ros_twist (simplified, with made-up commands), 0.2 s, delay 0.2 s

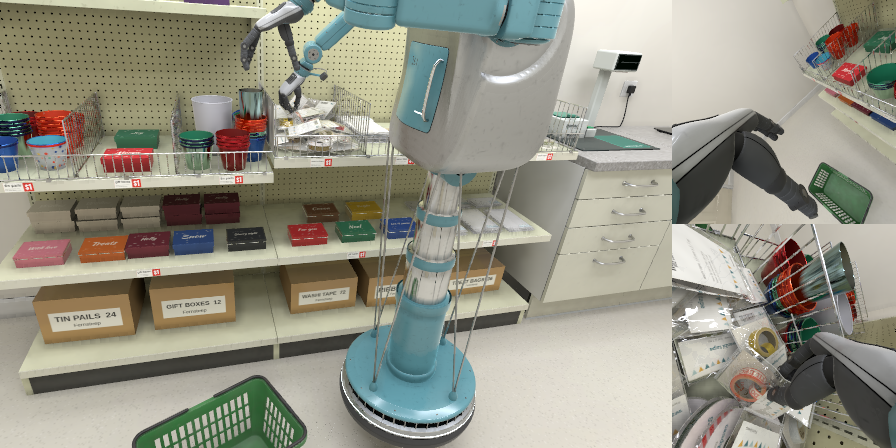R 314 -658 1001, -15 -38 -91, 95 22 -24, 5, tips 15 30 125, 22 51 126, 4 50 126. L 466 -79 1227, 0 0 -100, -100 0 0, 96, tips 15 12 123, 21 -106 124, 4 -106 125. Camera 613 992 1354, -27 -85 -45, -96 26 6

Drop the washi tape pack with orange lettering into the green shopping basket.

right_twist: {linear: {x: 0.000, y: 0.073, z: 0.186}, angular: {x: 0.00, y: 0.00, z: 0.00}}
right_gripper: {position: 0.000}
right_thumb: {thumb_x: 0.000, thumb_y: 0.007, thumb_z: -0.006}
right_index: {index_x: -0.001, index_y: -0.006, index_z: 0.000}
right_middle: {middle_x: 0.000, middle_y: 0.000, middle_z: 0.000}
left_twist: {linear: {x: 0.000, y: 0.000, z: 0.000}, angular: {x: 0.00, y: 0.00, z: 0.00}}
left_gripper: {position: 0.096}
left_thumb: {thumb_x: 0.000, thumb_y: 0.000, thumb_z: 0.000}
left_index: {index_x: 0.000, index_y: 0.000, index_z: 0.000}
left_middle: {middle_x: 0.000, middle_y: 0.000, middle_z: 0.000}
